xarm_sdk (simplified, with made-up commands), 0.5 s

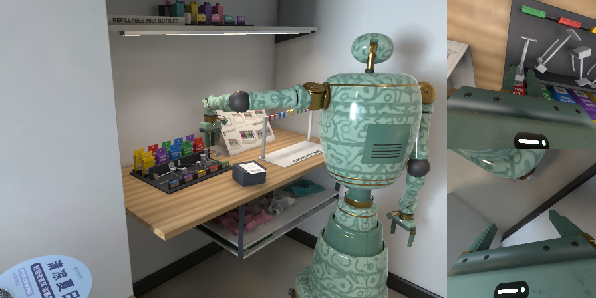R 87 -311 468, 0 0 -100, 98 18 0, 110. L 311 667 929, 1 1 -100, -65 76 0, 24. Base. Camera -1395 764 1500, 94 -9 -33, -9 -100 1
right.set_servo_cartesian([87.3, -311.0, 467.5, -180.0, -0.1, 100.4])
right.set_gripper_position(850)
left.set_servo_cartesian([311.3, 667.0, 929.2, 179.7, 0.7, -139.8])
left.set_gripper_position(182)
base.move(0.0, 0.0, 0.0)

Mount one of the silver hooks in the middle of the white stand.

right.set_servo_cartesian([87.3, -311.1, 467.4, -180.0, -0.2, 100.4])
left.set_servo_cartesian([311.6, 668.7, 915.0, 180.1, 1.0, -139.3])
